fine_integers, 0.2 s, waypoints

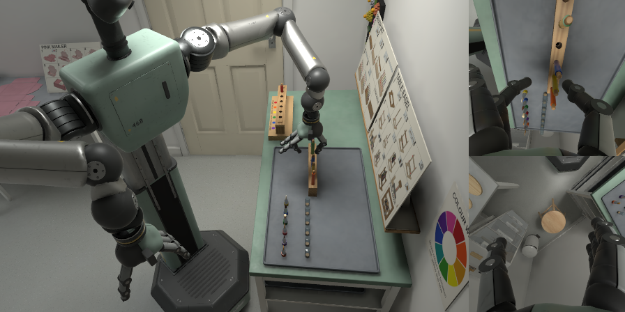R 488 -273 424, 0 0 -100, 0 100 0, 126, tips 0 -75 145, 23 74 147, 0 74 147, -23 74 147. L 364 450 164, -2 -2 -100, 79 61 -3, 48, tips 0 34 145, 23 -100 131, 0 -32 147, -23 -102 129. Base. Camera 932 -333 1114, -57 43 -70, 69 71 -12
48844,-27274,42372,6,-31393,24,12610,0,-7531,14509,2303,7364,14674,0,7364,14674,-2303,7364,14674,36446,44963,16380,-13756,-28106,491,4775,0,3364,14468,2303,-10002,13148,0,-3181,14652,-2303,-10247,12935,0,0,0

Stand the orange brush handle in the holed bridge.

48817,-27303,42380,3,-31392,13,12610,0,-7528,14510,2303,7360,14675,0,7360,14675,-2303,7360,14675,40527,41691,16455,-13771,-28119,399,4798,0,3377,14462,2303,-10307,12861,0,-3173,14646,-2303,-10217,12963,7,-14,-3
